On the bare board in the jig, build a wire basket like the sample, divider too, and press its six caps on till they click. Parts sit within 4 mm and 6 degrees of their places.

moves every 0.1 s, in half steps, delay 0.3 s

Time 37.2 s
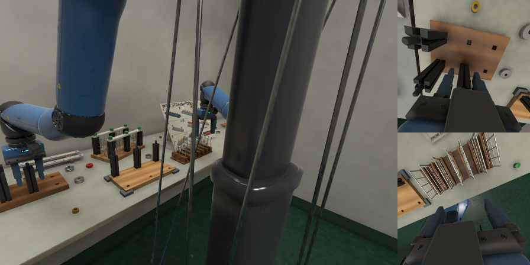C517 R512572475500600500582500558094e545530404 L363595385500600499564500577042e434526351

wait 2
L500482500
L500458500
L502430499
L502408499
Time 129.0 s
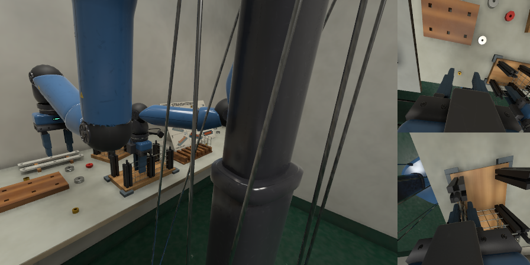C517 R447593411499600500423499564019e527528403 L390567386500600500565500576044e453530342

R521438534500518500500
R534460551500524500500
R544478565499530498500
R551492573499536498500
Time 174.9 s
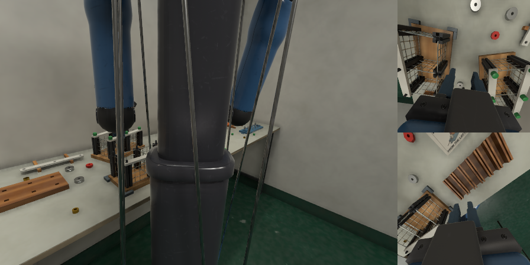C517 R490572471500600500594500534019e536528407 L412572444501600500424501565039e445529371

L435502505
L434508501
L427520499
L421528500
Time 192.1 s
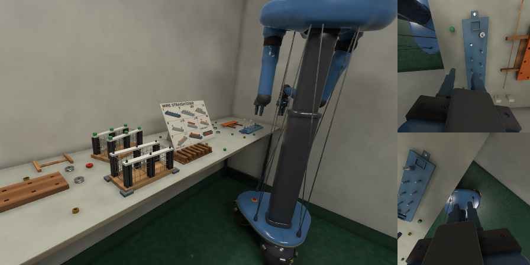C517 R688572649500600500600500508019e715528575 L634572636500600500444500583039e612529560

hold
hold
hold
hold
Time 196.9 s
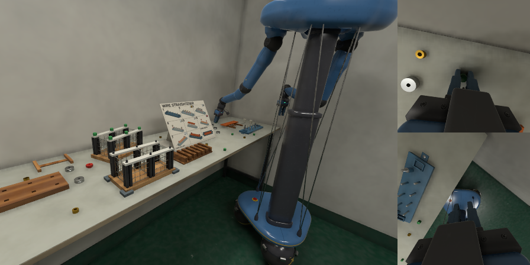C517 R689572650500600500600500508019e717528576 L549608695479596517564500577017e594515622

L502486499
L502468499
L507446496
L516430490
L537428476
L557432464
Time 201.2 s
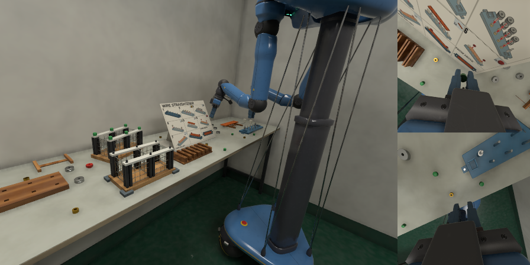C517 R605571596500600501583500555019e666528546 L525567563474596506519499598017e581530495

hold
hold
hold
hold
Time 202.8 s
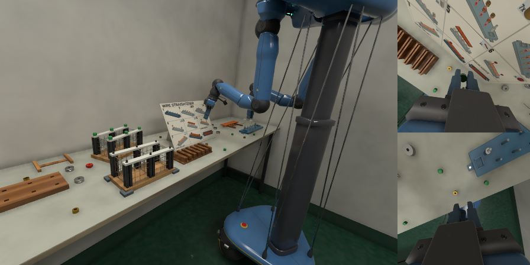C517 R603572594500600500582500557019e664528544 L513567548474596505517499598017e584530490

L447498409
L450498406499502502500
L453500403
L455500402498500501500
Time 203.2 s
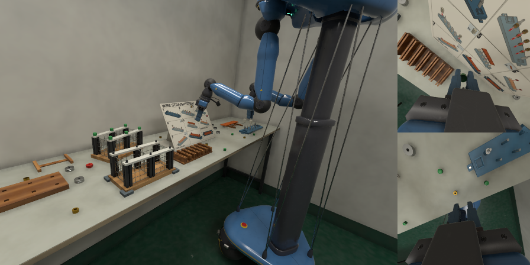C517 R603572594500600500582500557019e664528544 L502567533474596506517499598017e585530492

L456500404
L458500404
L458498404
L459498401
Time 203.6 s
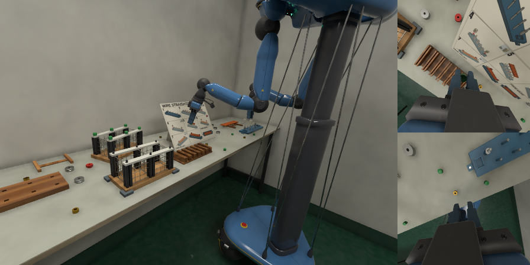C517 R603572594500600500582500557019e664528544 L491567512473596506518499598017e582530495

L463500402
L468500403
L472498404
L477498405
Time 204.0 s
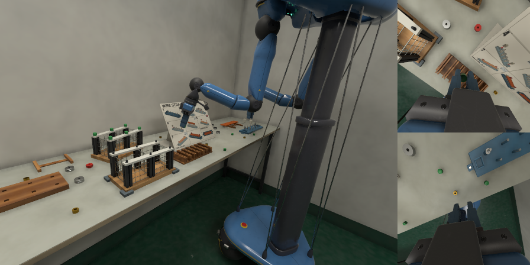C517 R603572594500600500582500557019e664528544 L481567488473596506518499598017e573530495

L483500405
L488500410498502501500
L490500424
L491502436
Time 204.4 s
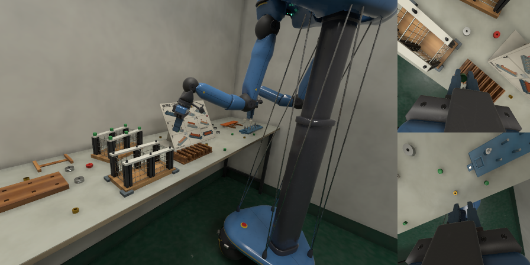C517 R603572594500600500582500557019e664528544 L474567467473596506518499598017e563529490

L495504452
L498506468
L497506482
L500506492
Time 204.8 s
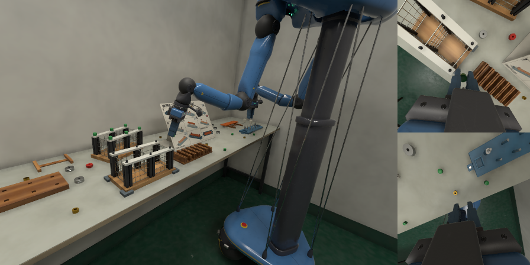C517 R603572594500600500582500557019e664528544 L472568451473596506519500598017e557527484

L499506498
L500504500
hold
hold
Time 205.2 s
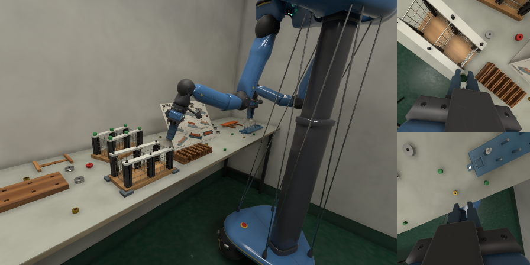C517 R603572594500600500582500557019e664528544 L471569444473596505519500598017e555526482

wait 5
L499504498
L498508494
L497512490
L497516488
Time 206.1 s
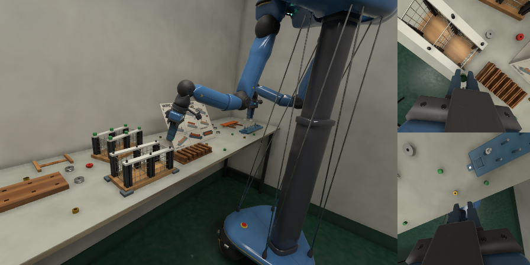C517 R603572594500600500582500557019e664528544 L471570444473596505519500598017e555526482

L497520488
L498520492
L499518496
L500516500
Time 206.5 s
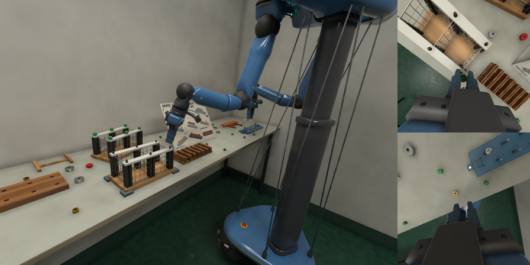C517 R603572594500600500582500557019e664528544 L471573442473596505519500598017e554526481

L500516500
L502516499
L502512499
L501510502
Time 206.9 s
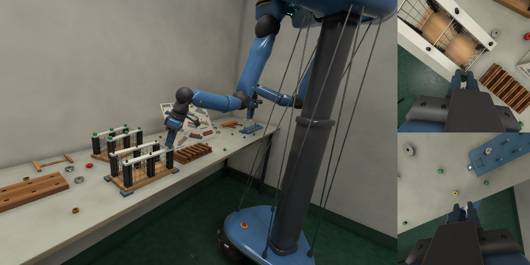C517 R603572594500600500582500557019e664528544 L470577441473596505519500598017e554525481

hold
hold
L500506500
L500504500
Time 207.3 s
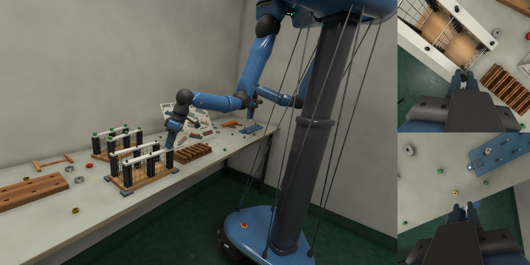C517 R603572594500600500582500557019e664528544 L470578441472596505519501598017e554525481

L501500502
L502496501
L502492499
L500492500502500499500
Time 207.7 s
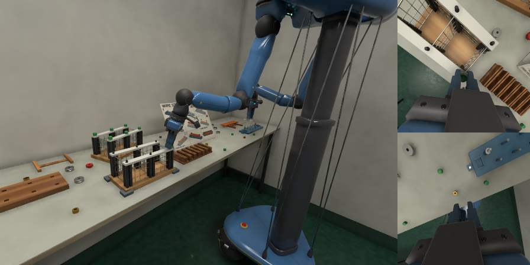C517 R603572594500600500582500557019e664528544 L470578441473596505519500598017e554525481

hold
hold
hold
hold
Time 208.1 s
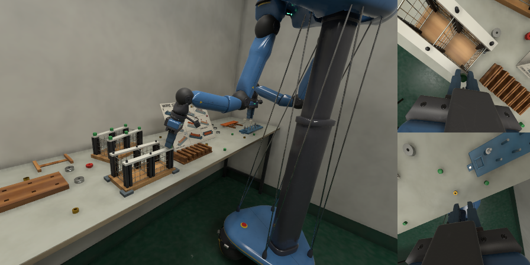C517 R603572594500600500582500557019e664528544 L470577441473596505519500598017e554526481

hold
hold
L502498501
L502496501
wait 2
L502502501
L502504501
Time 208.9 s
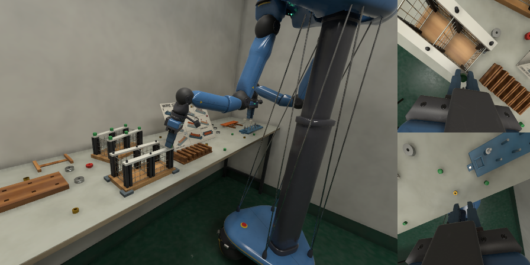C517 R603572594500600500582500557019e664528544 L470577441473596505519500598017e554526481

L501506502
L501506502500500500515
hold
L502502499502500499500
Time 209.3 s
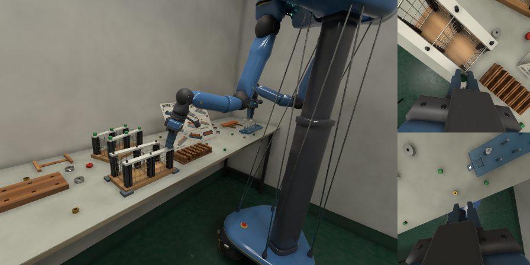C517 R603572594500600500582500557019e664528544 L471578441473596505519500598017e554526481

L500504500
hold
hold
hold
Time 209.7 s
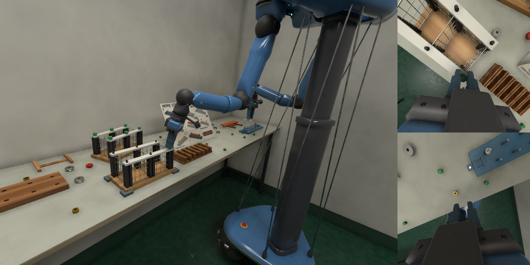C517 R603572594500600500582500557019e664528544 L471579441473596505519500598025e554526481

L502498499
hold
hold
hold
R515500494 L500490500
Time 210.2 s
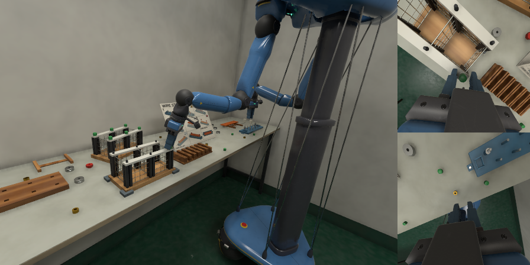C517 R603572594500600500582500557019e664528544 L471579441473596506519500598032e554526481

R535500484 L501480502
R559500474 L502468506
R580500466 L504460514
R591500461 L509462533499502498500
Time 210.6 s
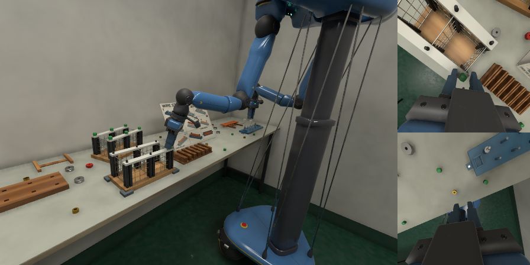C517 R605572593500600500582500557019e665528544 L471577442473596506519500598032e554526481

R591500459 L512472553499504498500
R583500463 L516484576498506499500
R573500470 L519494594497506497500
R560502476 L522500606499506496500
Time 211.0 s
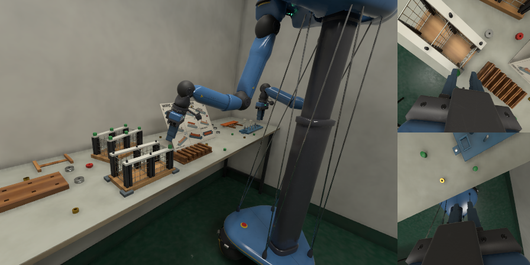C517 R623572586499600500582500557019e678530533 L472570447473596505520500598032e555526482

R544502480 L523500608499506496500
R531500485 L523500608499508496500
R518500491 L523500608499508498500
R510500497 L526502607499508498500
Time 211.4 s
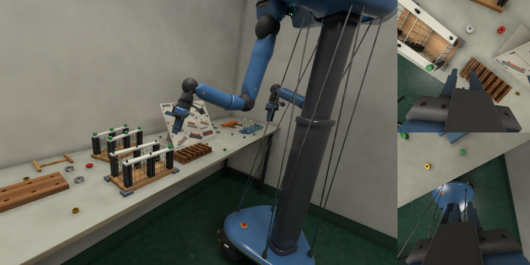C517 R638572579499600500582500557019e689529521 L476568468476597505524501597032e563529490

L528502606499506496500
R500500500 L536500604499506496500
L545500600499508496500
L554500593499508496500
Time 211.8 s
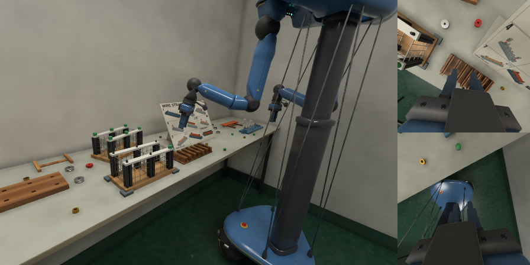C517 R642572578500600500582500557019e692528517 L482568492478597504530503595032e572530495

L561500589501508498500
L569500587501506498500
L572500584499506496500
L574500584499508496500
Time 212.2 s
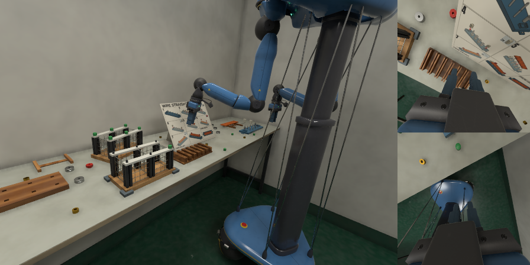C517 R641572578500600500582500557019e692528517 L492568513481598503535504594032e579530496

L574502584501508496500
L574502584500506494500
L574500584500506494500
L574500584501508496500
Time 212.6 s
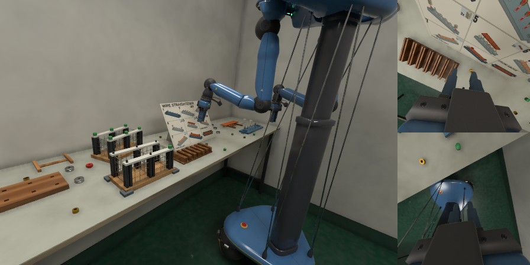C517 R642572578500600500582500557019e692528517 L509568532483598503540504592032e586530492

L574500584501508496500
L574500584498506494500
L575500586498506494500
L575500586501508496500
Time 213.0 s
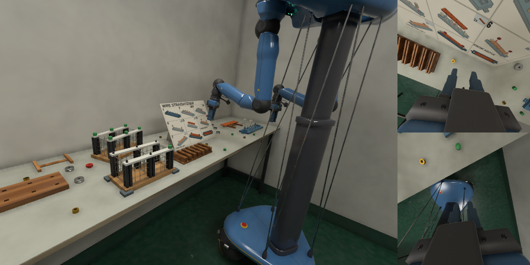C517 R642572578500600500582500557019e692528517 L525568550485599503544504590032e584530489

L574500584501508496500
L574500582498506494500
L575500579498506494500
L576500575500506494500
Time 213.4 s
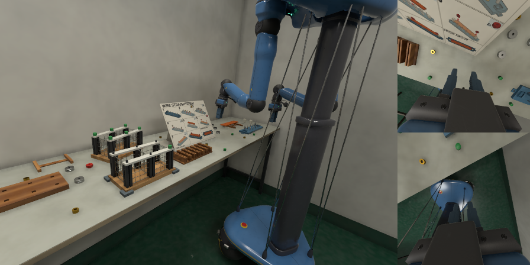C517 R642572578500600500582500557019e692528517 L540568566488599503548504588032e579530494

L578500566501506496500
L578500554499506496500
L578500545498506494500
L580502537500506494500
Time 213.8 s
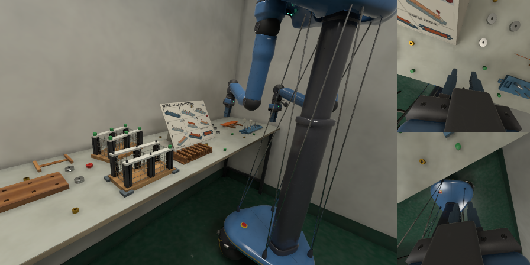C517 R642572578500600500582500557019e692528517 L558569585491600502553503585032e576529506

L582508530501506496500
L584522527499506496500
L587536531499506496500
L587548531501506496500
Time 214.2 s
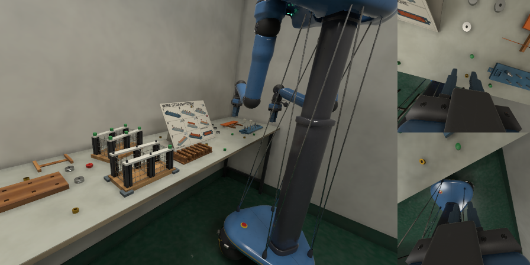C517 R642572578500600500582500557019e692528517 L574569593494600501556503583032e578528515

L589556530501506496500
L588558528501504496500
L588560528501504496500
L586558529498506494500
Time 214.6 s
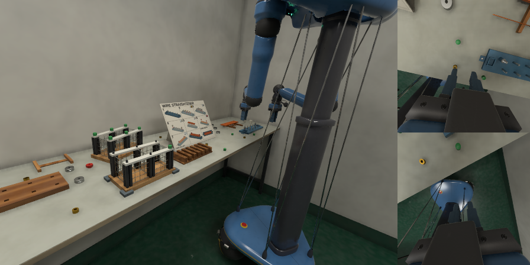C517 R642572578500600500582500557019e692528517 L595578601496600501560502580032e582526521

L582554528498506494500
L561540521
L537524513501502498500
L517510508
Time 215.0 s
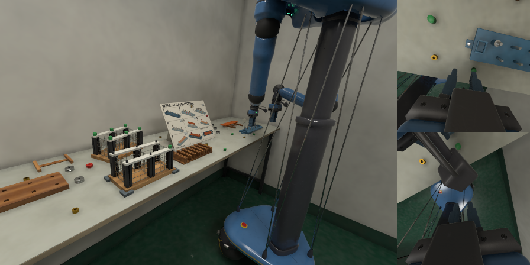C517 R642572578500600500582500557019e692528517 L613590606498600500563501578032e589522530

L505502503
hold
hold
hold
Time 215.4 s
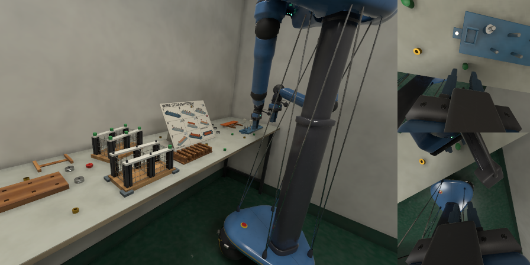C517 R642572578500600500582500557019e692528517 L622596609500600500564500576032e594519537

hold
hold
hold
L498500499
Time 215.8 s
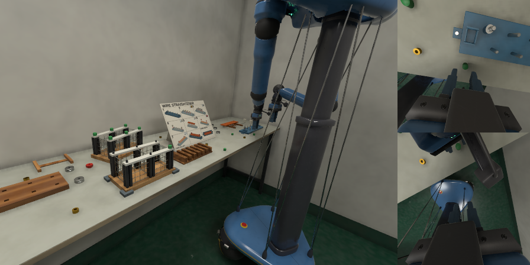C517 R642572578500600500582500557019e692528517 L622596609500600500564500576032e594519537

R498500501
hold
hold
hold
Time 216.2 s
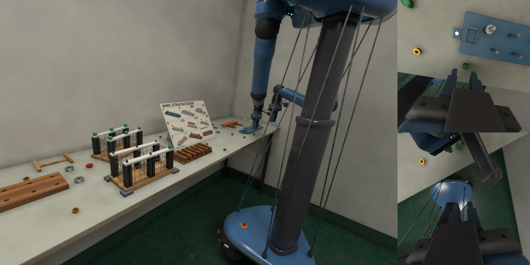C517 R642572578500600500582500557019e692528517 L622596609500600500564500576032e594519537

L501504502
L502510501
L503518503
L503526503
L503532503500502500500
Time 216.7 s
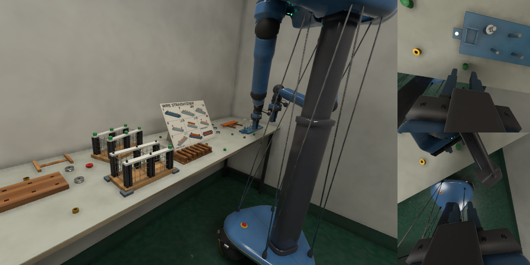C517 R641572578500600500582500557019e692528517 L622597609500600500564500576032e594519537

L503532503
L501532502
L500528500
L499520498
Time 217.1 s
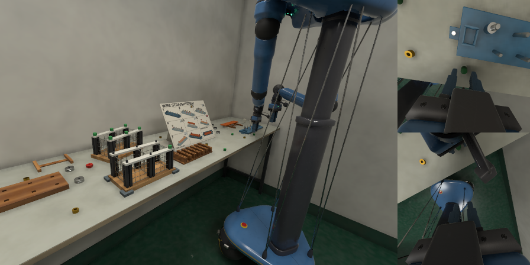C517 R641572578500600500582500557019e692528517 L623603610500600500565500576032e595517540

L500512500500500500468
L500506500
L500502500
hold
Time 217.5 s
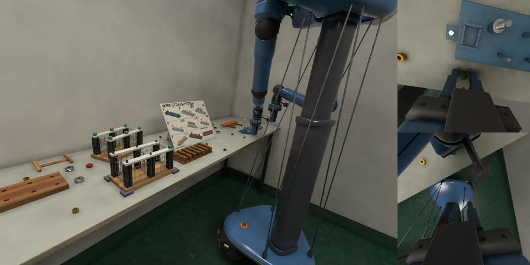C517 R641572578500600500582500557019e692528517 L623609610500600500565500576032e597514543

hold
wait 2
R514498507 L500486500
R529498515 L500468500
R546500525 L495446497
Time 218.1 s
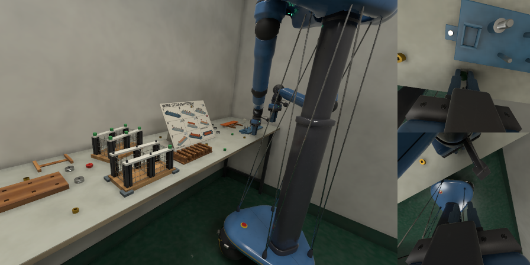C517 R641572578500600500582500557019e692528517 L623609610500600500565500576017e597514544

R558500532 L487428491500498500500
R553500529 L472420481
R541498522 L455418473500496500500
R530498519501500498500 L443418465
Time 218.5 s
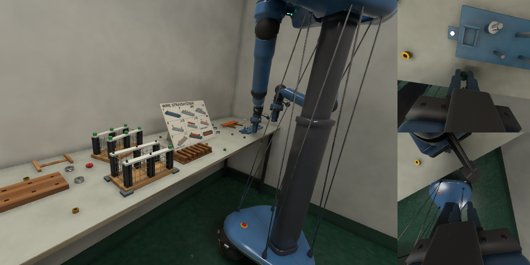C517 R647572581499600500582500557019e691528515 L622602610500600500565500576017e595517540

R523500515 L438420463498496501500
R515500508 L435426459499494502500
R510500506 L431434458499494502500
L424452454498494501500
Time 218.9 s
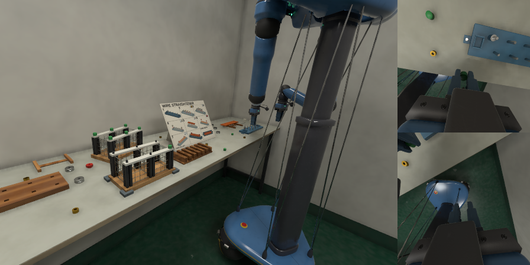C517 R657572587499600500582500557019e687528514 L614584604501600501563499577017e589524528

L418470449498492501500
L410486443498492501500
L407496440498494501500
L409500439499494502500
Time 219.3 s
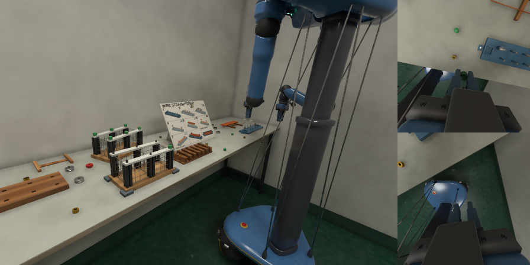C517 R659572588500600500582500557019e686528514 L601571597500600501561499579017e583527518

L409500437499492502500
L412500434501492502500
L414502432501492502500
L414502428499492502500
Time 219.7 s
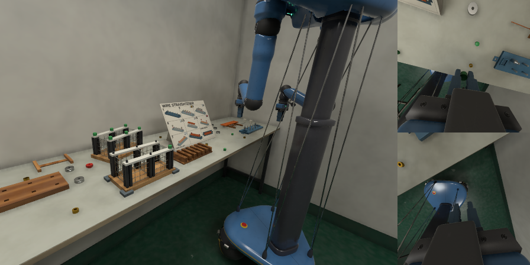C517 R659572588500600500582500557019e686528514 L579568582501600500556500583017e578530505

L416500427498492501500
L416500427498492501500
L416502427499494502500
L416502427499494502500
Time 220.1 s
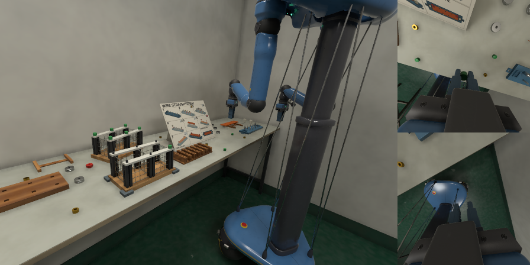C517 R659572588500600500582500557019e686528514 L562568569500600501551499586017e579530492

L416500427501492502500
L416500425499492502500
L416500425499492502500
L416502427499492502500
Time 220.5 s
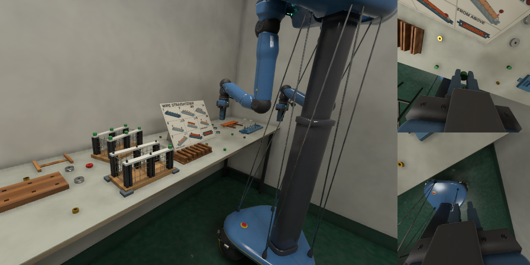C517 R659572588500600500582500557019e686528514 L542568551501600500546499589017e584529487

L414502428498492501500
L414500426498492501500
L416500425499494502500
L416502425499494502500
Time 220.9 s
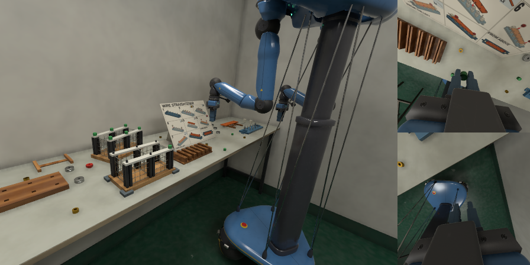C517 R659572588500600500582500557019e686528514 L524568535500600501541499591017e587529490

L416500425498492501500
L416500425498492501500
L417500423498492501500
L421500420499492502500
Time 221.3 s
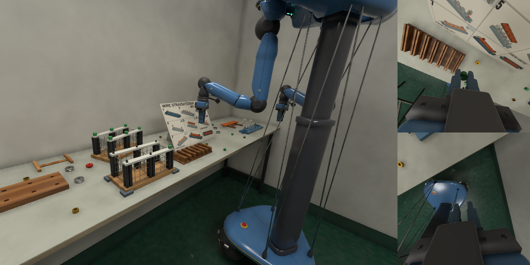C517 R659572588500600500582500557019e686528514 L506568519500600501536499593017e579530495

L422500417499492502500
L425500414498494501500
L427498414498494501500
L429498413498492501500
